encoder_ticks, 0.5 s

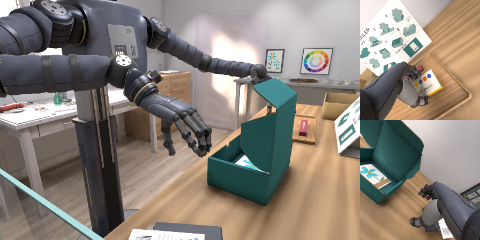R joints 50 62 -68 126 21 -61 66, 519 -211 994, 25 3 -97, 96 13 26, 67, tips 15 6 125, 21 88 126, 4 88 125, -12 88 122, -27 90 109. L joints 34 59 -40 87 53 -48 19, 595 413 913, 4 0 -100, -100 4 -4, 53, tips 16 -9 125, 21 -77 125, 4 -77 125, -13 -77 122, -27 -74 109. Torso joints 776. Base. Camera 755 -584 1195, -54 79 -29, 83 56 -2
2611,2754,1271,3486,2283,1352,2804,67,15,6,125,21,88,126,4,88,125,-12,88,122,-27,90,109,2430,2721,1589,3034,2649,1497,2266,53,16,-9,125,21,-77,125,4,-77,125,-13,-77,122,-27,-74,109,776,0,0,2048

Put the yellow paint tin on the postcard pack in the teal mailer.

2611,2755,1272,3486,2282,1353,2804,67,15,5,124,21,87,126,4,87,125,-12,89,122,-27,91,109,2465,2730,1603,3202,2595,1350,2398,38,16,-26,123,21,-68,124,4,-73,125,-12,-74,121,-27,-74,109,776,0,0,2048
